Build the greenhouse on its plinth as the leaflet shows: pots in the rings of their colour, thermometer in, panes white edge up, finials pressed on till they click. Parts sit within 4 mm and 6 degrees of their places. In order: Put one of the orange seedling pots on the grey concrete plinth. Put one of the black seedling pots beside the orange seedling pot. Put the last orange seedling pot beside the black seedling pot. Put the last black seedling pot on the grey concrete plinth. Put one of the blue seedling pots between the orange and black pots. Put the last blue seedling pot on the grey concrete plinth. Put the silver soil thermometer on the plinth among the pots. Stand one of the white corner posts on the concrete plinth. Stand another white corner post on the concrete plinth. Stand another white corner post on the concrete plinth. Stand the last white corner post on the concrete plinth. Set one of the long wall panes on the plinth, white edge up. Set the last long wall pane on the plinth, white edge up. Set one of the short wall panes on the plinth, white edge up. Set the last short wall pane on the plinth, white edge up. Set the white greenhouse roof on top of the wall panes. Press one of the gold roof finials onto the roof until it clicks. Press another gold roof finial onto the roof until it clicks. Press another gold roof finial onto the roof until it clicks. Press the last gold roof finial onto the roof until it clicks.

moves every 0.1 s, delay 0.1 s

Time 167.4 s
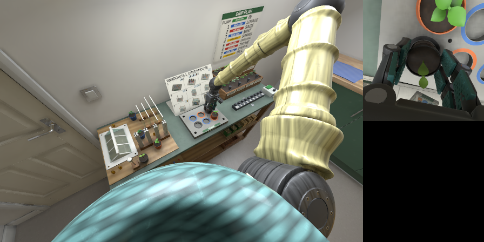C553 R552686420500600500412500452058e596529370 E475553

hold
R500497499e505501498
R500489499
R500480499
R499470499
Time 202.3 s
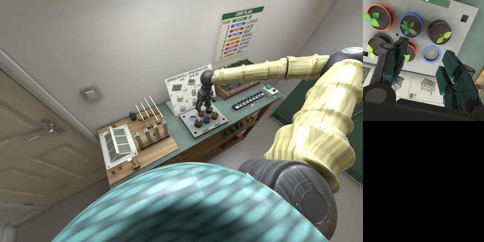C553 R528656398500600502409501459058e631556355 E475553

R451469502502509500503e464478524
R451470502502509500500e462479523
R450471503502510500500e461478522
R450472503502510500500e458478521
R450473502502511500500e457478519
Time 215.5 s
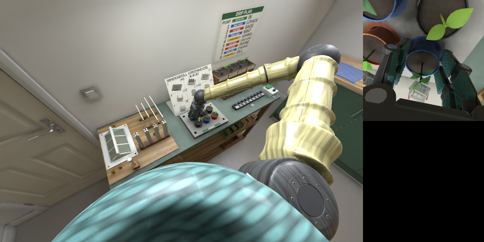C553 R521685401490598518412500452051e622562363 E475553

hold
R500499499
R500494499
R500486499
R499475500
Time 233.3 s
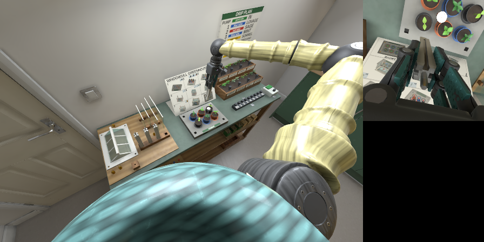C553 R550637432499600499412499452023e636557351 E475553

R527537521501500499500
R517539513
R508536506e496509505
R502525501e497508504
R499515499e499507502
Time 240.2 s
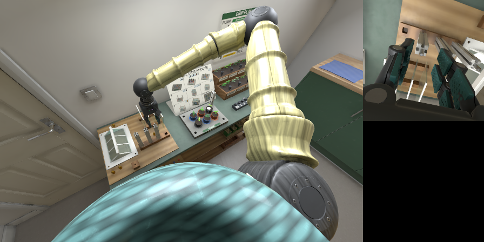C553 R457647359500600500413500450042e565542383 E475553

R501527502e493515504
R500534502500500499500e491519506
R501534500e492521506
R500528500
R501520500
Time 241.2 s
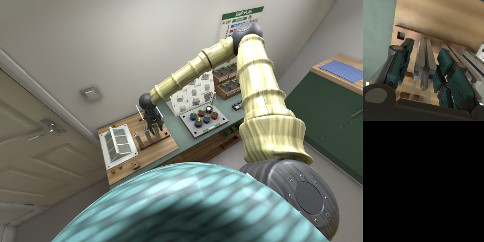C553 R458667360501600500413501451042e560553386 E475553

hold
hold
hold
R500498499
R500490500
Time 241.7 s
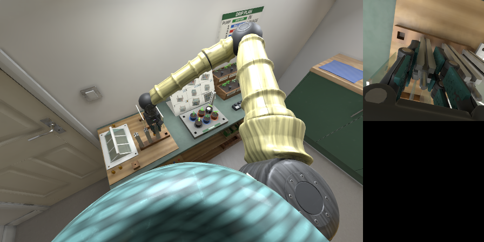C553 R458666360501600500413501451023e560552386 E475553

R501480500e507490497
R506469502e517485495
R514462504e526481492
R527462510e541482489
R540469513e551486485
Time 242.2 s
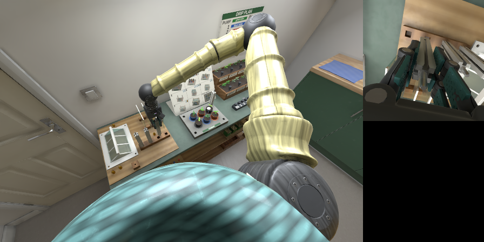C553 R464650362500600500413500451023e572544383 E475553

R547476516e558491482
R550481517e560497480
R551485518e560503478
R552488518e559506475
R553490518e557508472
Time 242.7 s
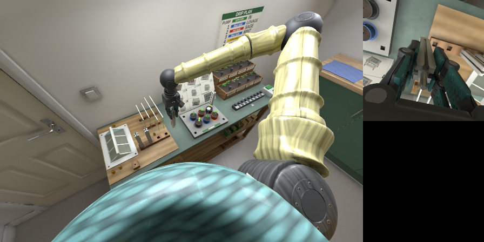C553 R490640371500600500413500451023e604544371 E475553

R554491518e556510469
R554493517500501499500e555514467
R553493517e551517466
R553494518e547519465
R553495518
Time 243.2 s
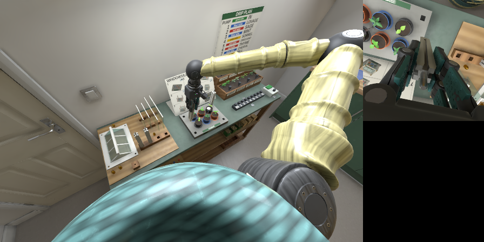C553 R519636381500600500413500451023e632552353 E475553

R553495518
R553495518
R553495518500501499500
R553495518
R554498518
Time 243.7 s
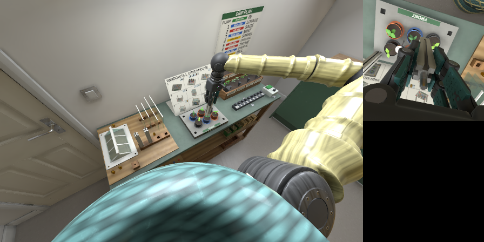C553 R547633390499600500412499452023e652565333 E475553

R553501518
R552508518
R549517516
R542529513
R534538511
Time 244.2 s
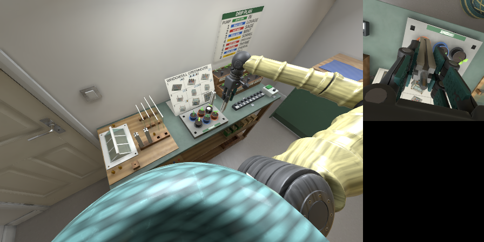C553 R573640399500600499412499452023e661578318 E475553

R521540507
R510537503
R503527500
R500516499
R499507498
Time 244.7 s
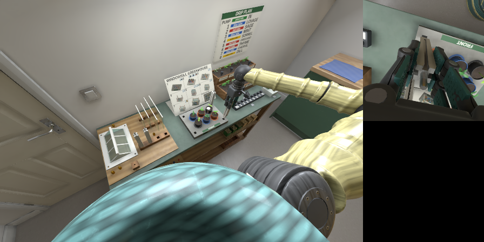C553 R578657401500600500412500452023e661579316 E475553

hold
R497499499
hold
R498500499
R499504499
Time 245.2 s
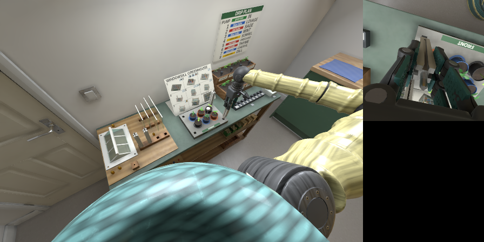C553 R578658401500600500412500452023e660579316 E475553

R499508499501500499500
R499509499
R500507499
R500504500
hold
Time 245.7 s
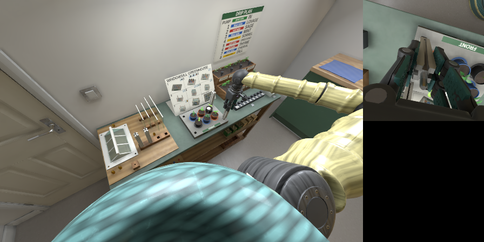C553 R579661401501600501412502452023e662579318 E475553

hold
R500506500
R500510499
R499511499
R499508499500500500514
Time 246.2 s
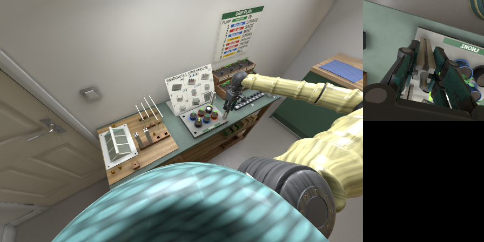C553 R579665401501600500412501452023e661578318 E475553

R499504500
R500501499
R499500499
R499498500
R499490500
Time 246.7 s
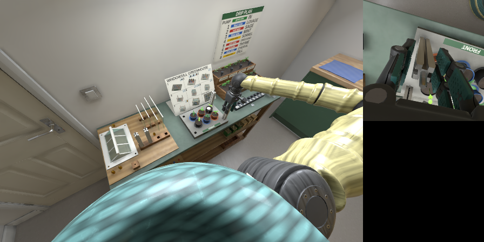C553 R579666401501600500412501452038e661578319 E475553

R499480500
R499467499
R495457498
R484457494
R471461490
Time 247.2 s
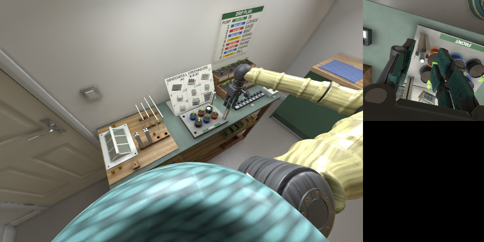C553 R576649400500600501412501452038e662579317 E475553

R460470485
R453477483
R449483481
R448487481500500500504
R447491480e477476532
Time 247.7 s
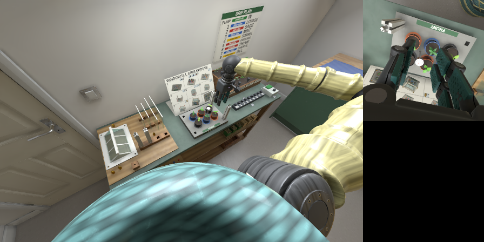C553 R552637391501600501412502452040e654567330 E475553

R447493481e473477534
R447495481499499501500
R448496482
R447497481
R446498480
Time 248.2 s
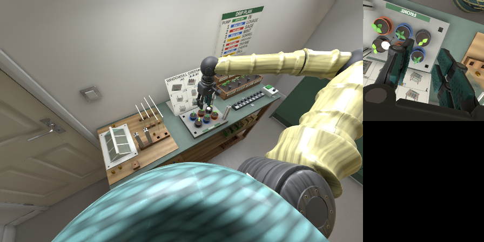C553 R525635381501600501413502452042e637553349 E475553

R446498480e457479534
R446499480e454482533
R447500480e450482532
R447501481e449483530
R447501481500499502500e448484526
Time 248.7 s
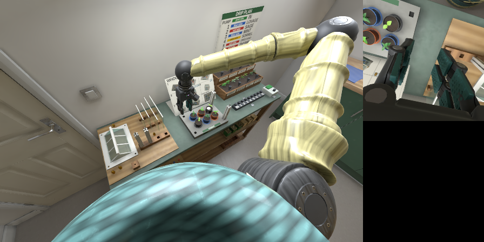C553 R497635371502600501413502452042e611542367 E475553

R446501480e445486524
R447502480e444491523
R448504481e443494521
R448505481499500501500e442495518
R447506480e440496515
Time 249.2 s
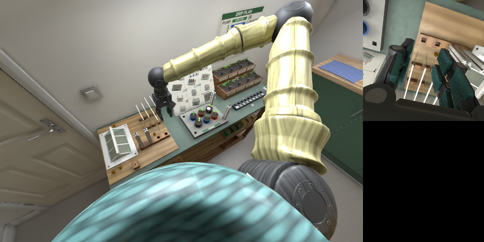C553 R469636361501600500413501451042e580536378 E475553

R448507481e441498512
R450510481500499501500e443502510
R458514485e451506508
R468516489e461507505
R481515493e478509504
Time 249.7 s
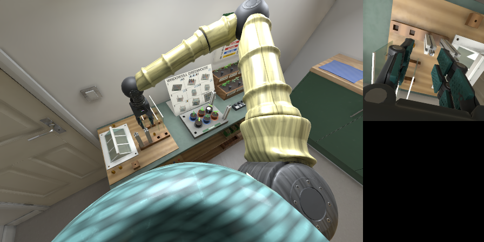C553 R446642352501600500413501450042e552537383 E475553

R492513497
R498508499
hold
hold
hold
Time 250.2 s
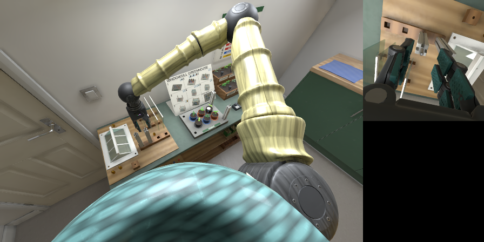C553 R444646352500600500413500450042e548539384 E475553

hold
R501507501
R501516501
R502527501500501500500e496515504
R502534501e494520505
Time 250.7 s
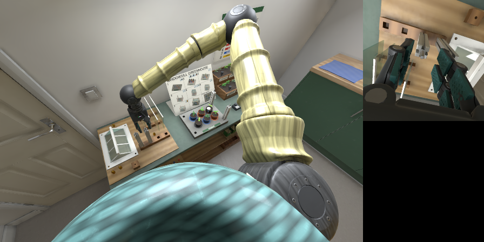C553 R445652352500600500413500450042e547542385 E475553

R501533501e494521505
R500528501
R500520500
R500513499
R500506499
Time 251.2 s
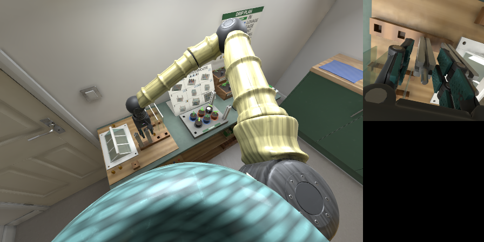C553 R445666352500600500413500451042e544550387 E475553

hold
hold
R500500500500501500472
hold
hold
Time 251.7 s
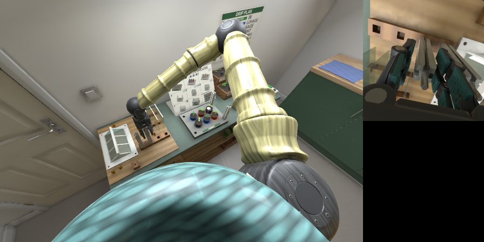C553 R445666352500600500412500452023e544551387 E475553

hold
R499498499
R499490499
R500480500e507490498
R506472503e516486497
R515469506e526484496
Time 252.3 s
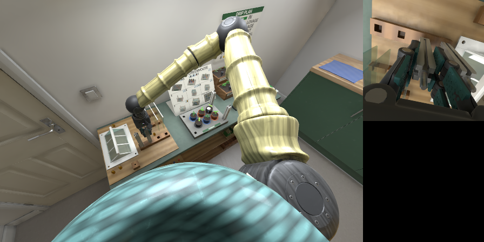C553 R445661352500600500413500451023e547546386 E475553

R529472513e540484494
R542480519e551489492
R548486524e558494490
R550490527e558498488
R548495530e557502487
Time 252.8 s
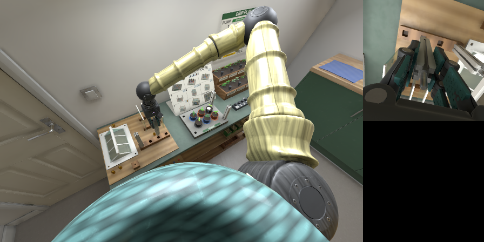C553 R464649362499600500413499452023e575541381 E475553

R545496533e552503485
R542498537e547506485
R539499541501501499500e541508486
R536501545e535507487
R532503547e527508489
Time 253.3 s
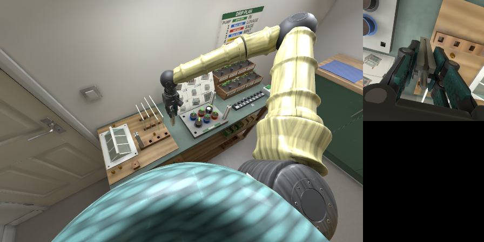C553 R487648381500600500412500452023e600545373 E475553

R528505549e520508492
R524508548e512509496
R519513540
R514518530
R507518517
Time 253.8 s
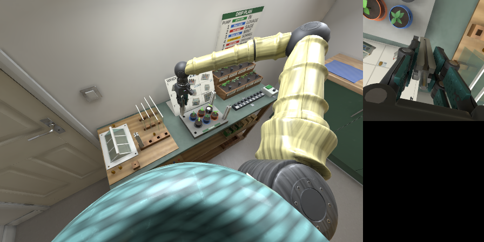C553 R500653405500600500412500452023e606550371 E475553

R501514505
R499507500
R498502499
hold
hold
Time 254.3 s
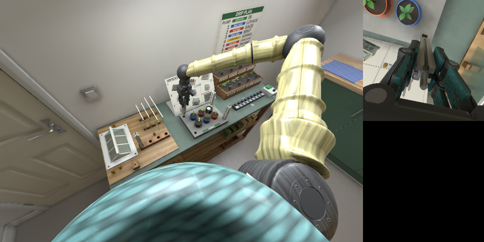C553 R502658408500600500412500452023e605551372 E475553

hold
hold
R499499499
R499499498
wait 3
R501504498
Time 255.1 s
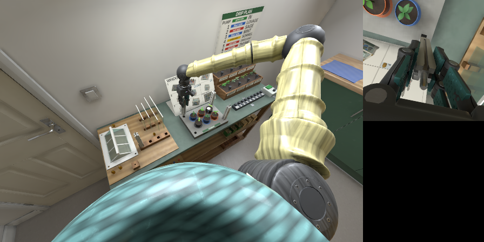C553 R501658407500600500412500452023e605551372 E475553

R502509497499501500500
R501510498e501507501
R500508499
R500504499
hold
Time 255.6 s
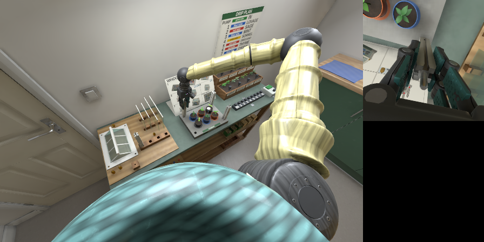C553 R502662407500600499412500453023e605553372 E475553

hold
hold
R500505500
R500510500
R499512499
R499510499501500500514
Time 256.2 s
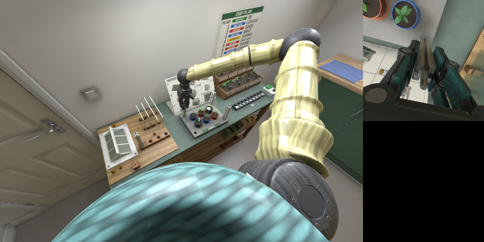C553 R502665407500600499412500453023e604554373 E475553

hold
R500501499500500500500
hold
R500498500
R499491500
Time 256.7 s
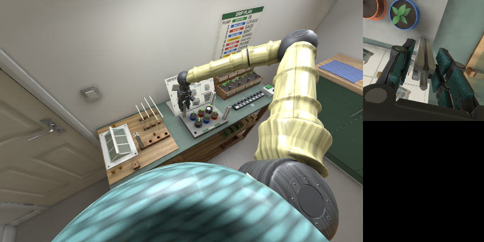C553 R502667407500600500412500453038e603554374 E475553

R499481499e506495496
R497467497e508490494
R495457495e508486493
R487454490
R478458482
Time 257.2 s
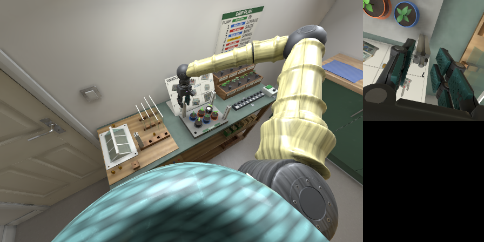C553 R501651405500600500412500453038e606548371 E475553

R469467474
R464477469499499500504e478485507
R461488465e470491511
R460495464e467490512
R459498465500500500500e462492513
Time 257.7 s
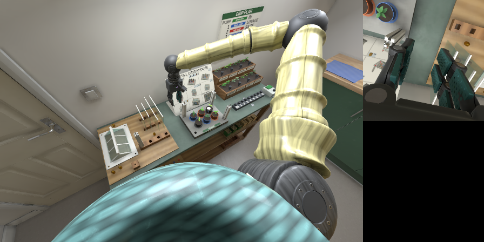C553 R483638390500600500412500452042e593539375 E475553

R458498464e460492512
R459498464500499500500e459493511
R458498463e456493510
R459499464e455492508
R459500465499499501500e454493506
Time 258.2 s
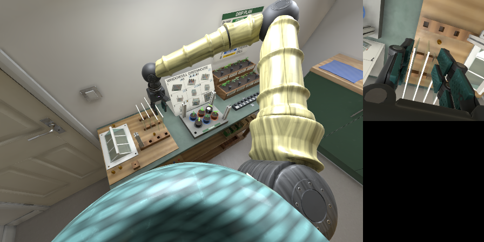C553 R461638371501600501413501452042e569535381 E475553

R459501464e453495505
R459502463e451497504
R461504465e451498502
R462506467e452501501
R468510472500499501500e458504500
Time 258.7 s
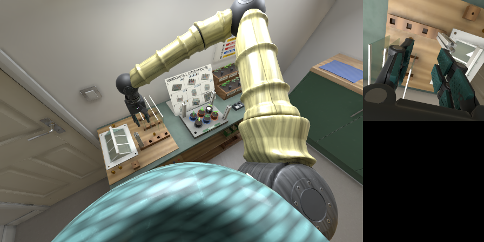C553 R440639352501600500413500451042e543533382 E475553

R475513478e466508500
R486514487e480509501
R495512494e490507501
R500507499e498504501
R500502500e501503501
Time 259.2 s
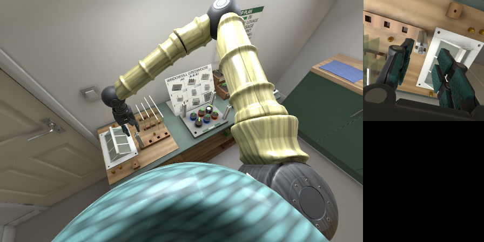C553 R431645344500600500413500450042e532536382 E475553

R500500500500500500500
hold
hold
hold
R501507501
R502515501
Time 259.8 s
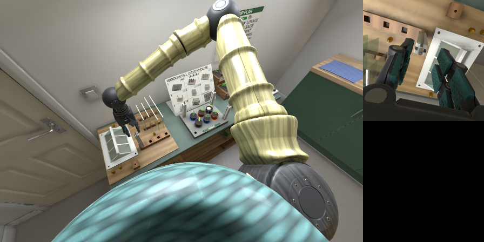C553 R431646344500600500413500450042e532537383 E475553

R502526501e496515504
R502533501e492520504
R502534501e492520504
R501528501e494516503
R501520500e496511502
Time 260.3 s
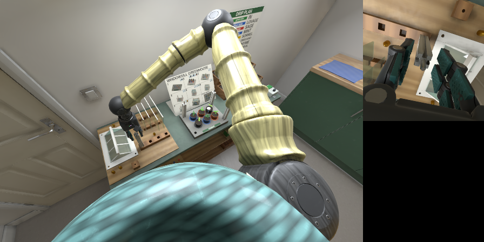C553 R432661345500600500413500450042e529546385 E475553

R500513499e496508501
R499506499e496504500
Re499502500
hold
R500500499500499500472
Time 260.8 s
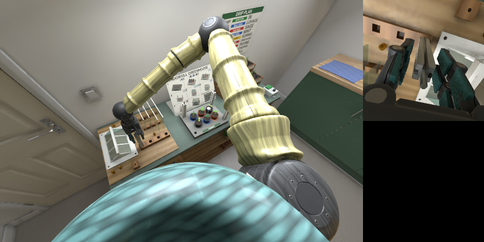C553 R432666345500600500413500450042e528548385 E475553

hold
R500500500
hold
R500498500
R500490500
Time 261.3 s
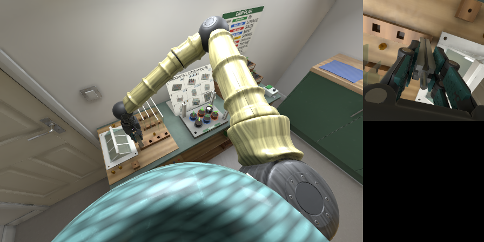C553 R432666345500600500414500449023e528548385 E475553

R501481500
R506473501e513484498
R514470503e524483499
R530473509e538484499
R544480513500501500500e551485498
